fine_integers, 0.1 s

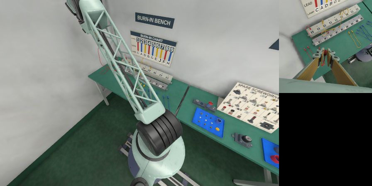R 918 -470 1195, -22 -30 -93, -79 61 -1, 12. Base. Camera 23 147 1648, 36 -52 -78, -82 -57 0
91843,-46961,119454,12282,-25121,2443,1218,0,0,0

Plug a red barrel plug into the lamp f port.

90288,-47036,121317,12089,-25803,1919,0,-1,-3,1
